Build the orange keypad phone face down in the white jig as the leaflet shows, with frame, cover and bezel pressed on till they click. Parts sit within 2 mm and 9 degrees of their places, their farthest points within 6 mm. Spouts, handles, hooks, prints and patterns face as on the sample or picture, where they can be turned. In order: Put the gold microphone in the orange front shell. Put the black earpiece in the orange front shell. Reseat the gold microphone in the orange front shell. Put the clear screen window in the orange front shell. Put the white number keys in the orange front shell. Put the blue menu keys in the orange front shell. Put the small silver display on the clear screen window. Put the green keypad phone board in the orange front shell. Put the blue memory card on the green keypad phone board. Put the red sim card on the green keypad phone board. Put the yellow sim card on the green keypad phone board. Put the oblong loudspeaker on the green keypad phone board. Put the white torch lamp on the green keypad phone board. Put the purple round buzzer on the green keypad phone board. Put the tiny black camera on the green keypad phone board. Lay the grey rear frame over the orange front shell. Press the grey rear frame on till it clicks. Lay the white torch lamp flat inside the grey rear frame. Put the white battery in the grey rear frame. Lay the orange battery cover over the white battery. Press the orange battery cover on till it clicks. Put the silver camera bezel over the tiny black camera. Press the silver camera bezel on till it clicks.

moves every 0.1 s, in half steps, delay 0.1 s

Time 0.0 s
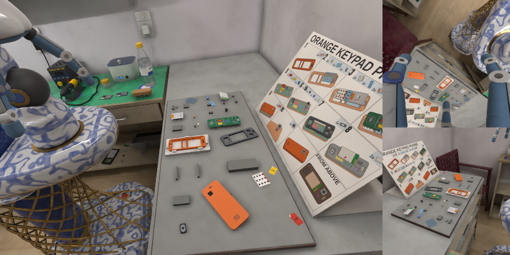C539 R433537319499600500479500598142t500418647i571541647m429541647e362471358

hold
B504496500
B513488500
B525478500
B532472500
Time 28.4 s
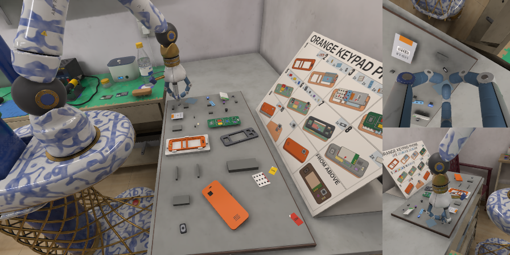C539 R475608425501600500496500600014t500485633i513507633m487508632e431484395

R499518494498492500500e504508509
R497514497500494500500e502506510
R498510499500494500500
R500508498
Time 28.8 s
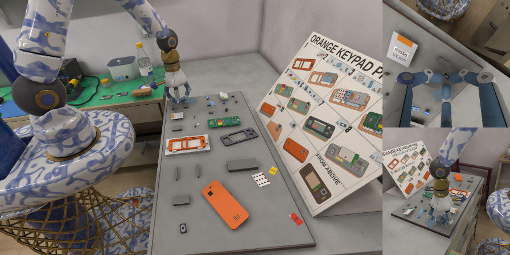C539 R475612424501600499490501599014t500485633i513507633m487508632e432485397

hold
hold
hold
R500500500500502500500
R500502500500504500500
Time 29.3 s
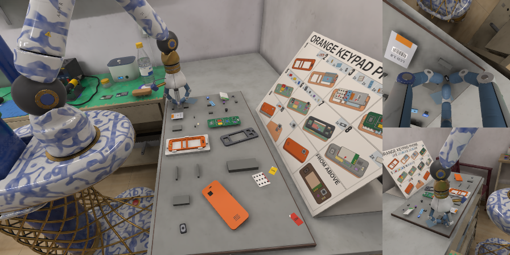C539 R475613424501600499489501599014t500485633i513507633m487508632e433485397

R500504500
R500506500
hold
R500502500
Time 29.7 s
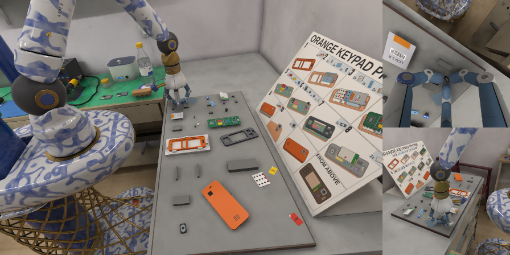C539 R475614424501600499491501600014t500485633i513507633m487508632e433486398

hold
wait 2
Rt500505500i495497500m504497500
hold
Rt500505500m504497500
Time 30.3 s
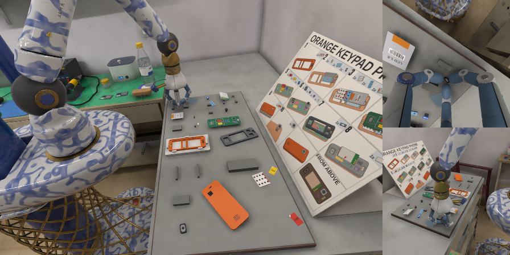C539 R475614424501600499491501600010t500487633i511506633m488507633e433486398

Rt500505500i495497500m504498500
Rt500500499i499500500m501500500
Rt500501499i497498498m503499498
Rt500501498
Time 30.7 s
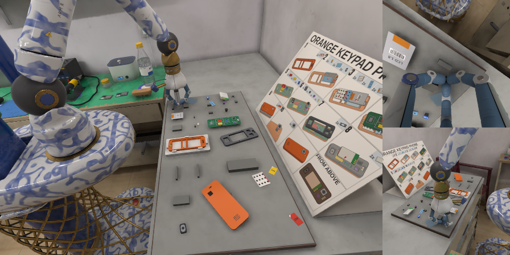C539 R475614424501600499491501600005t500490633i508505634m490506634e433486398

R500498500i498499498
R500494500
R500490500
R500486498
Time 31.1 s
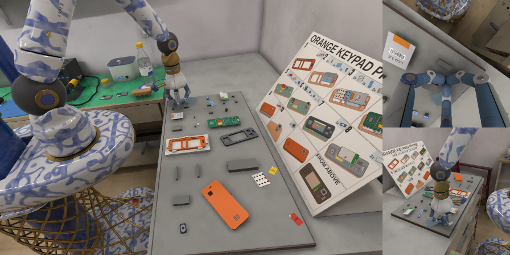C539 R475613424501600499491501600005t500489633i508505633m491506633e433485397

R501480498
R501476496m502497498
R504472491500498500500
R508472480500496500500
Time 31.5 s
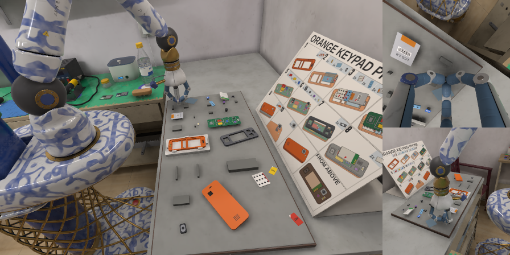C539 R475610423501600499491501600005t500489633i508505633m490506633e431483395

R511472467500492500500
R517478451500488500500
R524484435500486500500
R528492419498484500500
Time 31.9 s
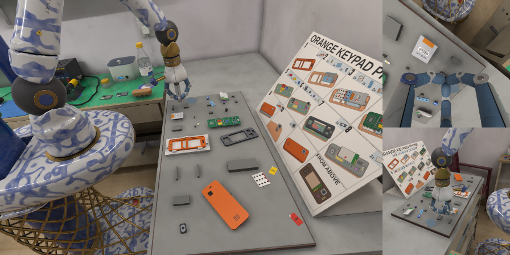C539 R478604414501600499484501599005t500489633i508505633m490505633e430479387

R534496408498480500500
R537500401500478500500
R536502399500478500500
R535506402498478500500
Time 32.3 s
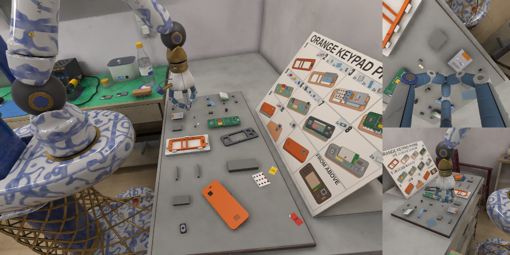C539 R485603394500600500469500595005t500489633i508505633m490505633e434478377

R537512401498478500500
R535516405500480500500
R532516417500482498500
R525516431500484498500e524512478
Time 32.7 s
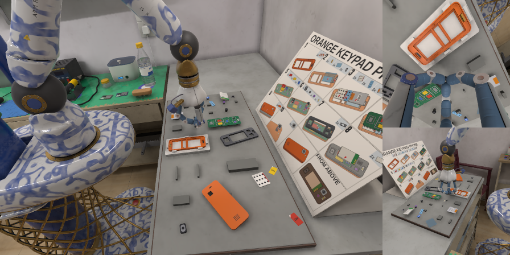C539 R493606373499600500454500589005t500489633i508505633m490505633e441480368

R518514445500488500500e521512483
R513512460498492500500i499499499m503498497e517510486
R511510475498494499500
R506506488
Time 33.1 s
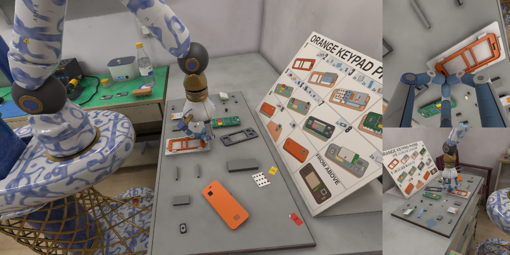C539 R497609362499600499447500585005t500489633i508505633m490505633e445483365

R501502496
R500500500500500500500
hold
R500500500
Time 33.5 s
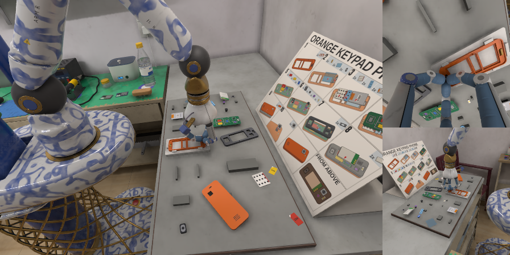C539 R497609361500600499446501584005t500489633i508505633m490505632e445483365

hold
R500502500500498500500
R500504502
R500504500
R500502500
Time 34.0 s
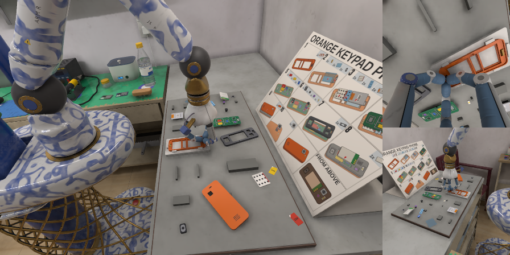C539 R497610361500600499445501583005t500489633i508505633m490505632e446483365

hold
hold
hold
R500498500
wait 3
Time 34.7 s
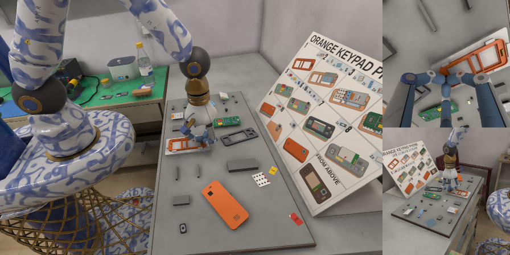C539 R497610361500600499445501584005t500489633i508505633m490505632e446483365

Rt500501499i499499499m501499499
Rt500500499i499500500m501500500
Rt500499500i501501500m499501500
Rt500498500i502501500m498501500
Rt500497501i503502500m497501500
Rt500496500i505503500m497502500
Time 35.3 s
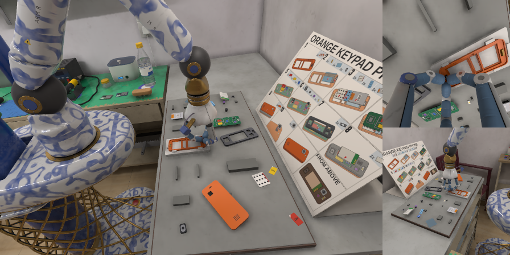C539 R497610361500600499445501584008t500488633i509506633m489506632e446483365

hold
Ri502501500
hold
hold
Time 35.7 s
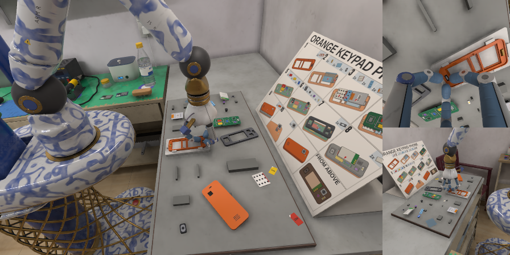C539 R497610361500600499445501584015t500484632i513508633m487507632e446483365

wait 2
R500498500
R500496500
R500494500
R500492500
R500492500
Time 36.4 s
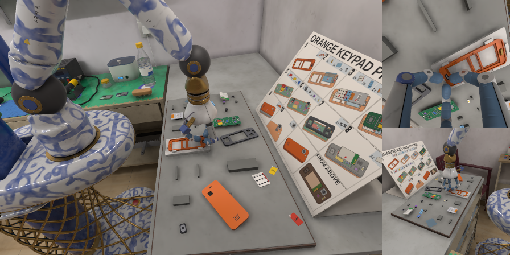C539 R497609361500600499445501584015t500484632i513508633m487507632e445483365

hold
R500498500
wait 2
R500494500
R498486499
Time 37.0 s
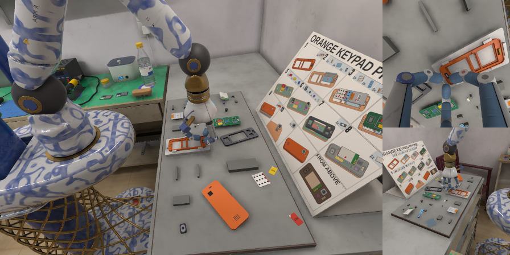C539 R497608361500600499445501584015t500484632i513508633m487507632e444482364

R498474499
R500466500
R500472500
R500482500
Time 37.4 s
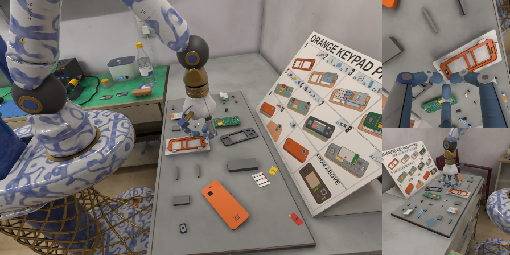C539 R497603361500600499445501584015t500484632i513508633m487507632e441480364

hold
hold
hold
Rt500498502i502501502m497502502
Rt500484511i515508511m485509511
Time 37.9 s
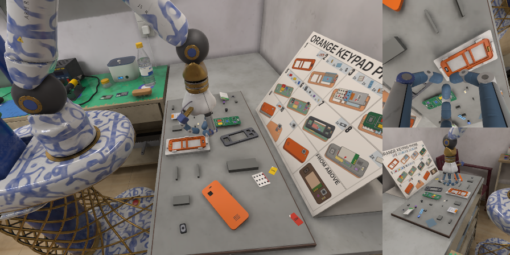C539 R497601361500600499445501584016t500484633i514508633m486508633e440479364

Rt500460517i535520517m465521517
Rt500448513i545526513m455526513
Rt500452503i541524503m460523504
Rt500470497i528516497m473516497
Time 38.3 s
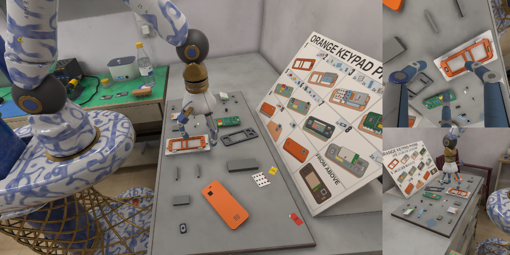C539 R497601361500600499445501584117t500432650i557533650m443533650e440479364

hold
hold
hold
Rt500498499i501501499m500499500
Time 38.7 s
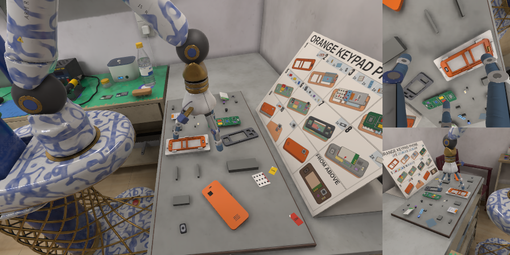C539 R497601361500600499445501584142t500418647i571541647m430541647e440479364

Rt500503501i497499501m503498501
hold
Rm503498501
Rt500503501i497498501m503498501
Rt500503501
Rt500504501i497498501m503498501
Rt500504501i497498501m503498501
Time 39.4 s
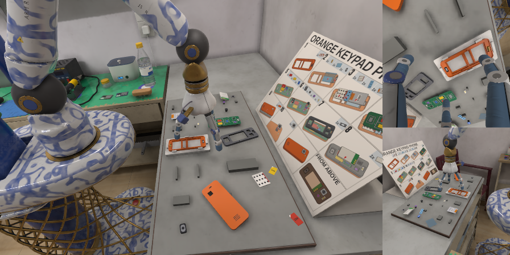C539 R497601361500600499445501584135t500425649i566538649m436537649e440479364

Rt500504501
Rt500504501i497498501m503498501
Rt500504501i497498501
Rt500504501m503498501
R500498500t500496497i504502497m496502497
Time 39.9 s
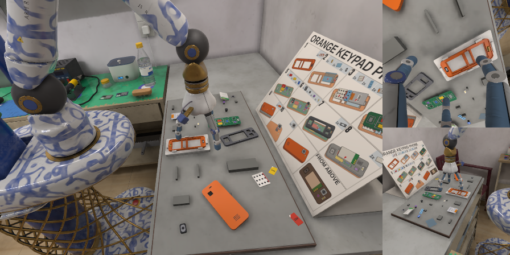C539 R497601361500600499445501584127t500429650i563536650m438535650e440479364

Rt500500497i500500497m500500497
R498496499500502500500t500506497i496498497m504498497
R494496499500506500500t500511499i493496499m508496499
R490496500500510500500t500510499i491495499m509495499
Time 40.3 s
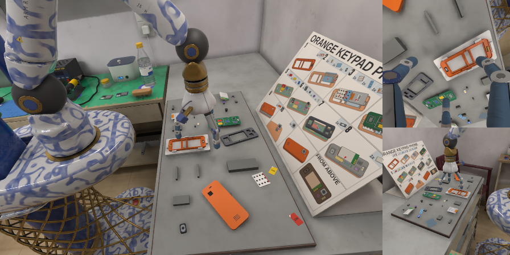C539 R496600361500600499447501585118t500434647i559534647m442533647e439479364

R488498501500514500500t500507500i490494500m510494500
R485500499500516500500i490494500m510494500
R481500498500520500500t500504500i490494500m511494500
R479500499500522500500t500505500i490494500m511494500
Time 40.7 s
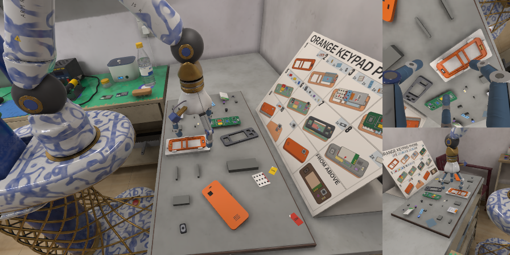C539 R493600361500600499458501591096t500442647i548528647m454527646e437478364

R480500501500522500500t500507500i490494500m511494500
R480500501500522502500t500508500i490494500m510494500
R477500499500522502500t500508500i490494500m510494500
R479500499500522500500t500509500i489494500m510494500
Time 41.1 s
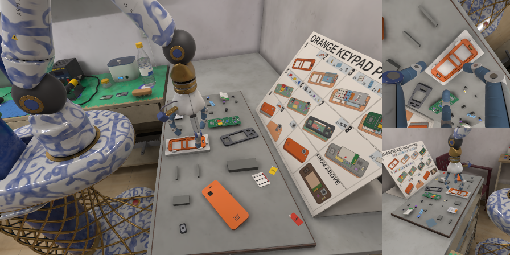C539 R489600361499600499472500596074t500449647i538522647m465521647e435477365

R479500499500522500500t500512500i489494500m510494500
R480500501498522500500t500512500i489494500m510494500
R480498501498524500500t500512500i489494500m510494500
R479498499500524500500t500513500i489494500m511494500
